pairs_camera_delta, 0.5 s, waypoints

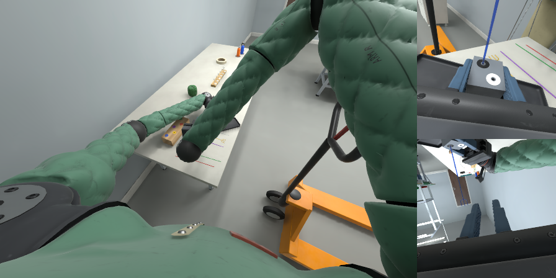R -33 -88 644, 16 -60 78, -99 -10 13, 22. L 71 -96 869, 43 84 -33, -90 35 -28, 48. Camera 669, 0 -62 -78

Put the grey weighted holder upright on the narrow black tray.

R: position x=+0 y=+0 z=+0 | L: position x=-1 y=+0 z=+0 rotation rx=+0.1 ry=+0.0 rz=+0.0 grip=+19
